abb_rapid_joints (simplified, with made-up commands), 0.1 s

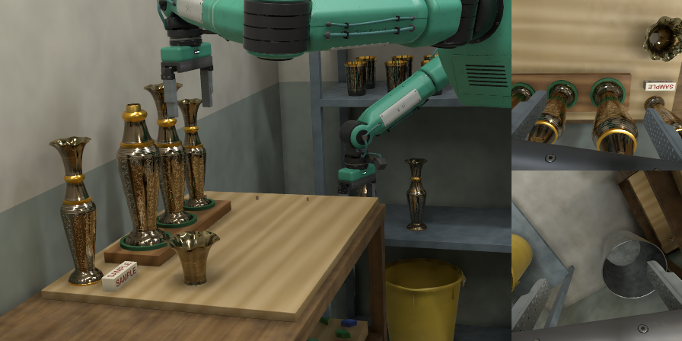R joints 64 26 -105 82 -112 62 -116, 561 -126 746, 0 0 -100, 0 100 0, 110. L joints 101 83 -95 106 93 -96 35, 490 521 1142, 0 1 -100, -21 98 1, 110. Torso joints 742. Base. Camera -692 1599 1394, 67 -71 -24, -74 -67 -6
T_ROB_R: MoveAbsJ [64.1,26.3,-104.8,81.6,-111.8,61.7,-116.3], v10, fine, tool0;
T_ROB_R: g_MoveTo 110.0;
T_ROB_L: MoveAbsJ [101.3,82.9,-94.7,105.9,92.5,-95.7,35.3], v10, fine, tool0;
T_ROB_L: g_MoveTo 110.0;
Set_torso [741.8];
Set_base [0.0,0.0,0.0];

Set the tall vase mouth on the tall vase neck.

T_ROB_R: MoveAbsJ [64.1,26.3,-104.8,81.5,-111.8,61.7,-116.3], v10, fine, tool0;
T_ROB_L: MoveAbsJ [98.3,89.2,-95.8,108.7,90.3,-92.1,36.5], v400, fine, tool0;
Set_base [0.0,-0.2,0.0];
